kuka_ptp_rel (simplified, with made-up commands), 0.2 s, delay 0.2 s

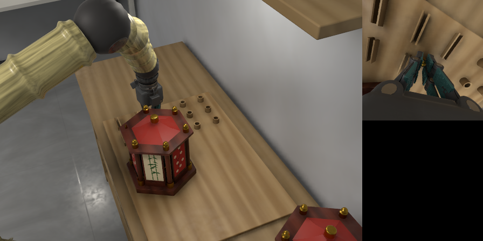R joints 112 6 36 87 -54 -45 -32, 792 14 45, 0 0 -100, 100 -6 0, 11. Torso joints 642. Base. Camera 274 -974 974, 41 64 -65, 81 -58 -5

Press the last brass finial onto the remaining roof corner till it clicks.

PTP_REL {A1 2.80, A2 1.15, A3 0.92, A4 2.53, A5 0.29, A6 -1.27, A7 0.62}
GRIP(0.1)
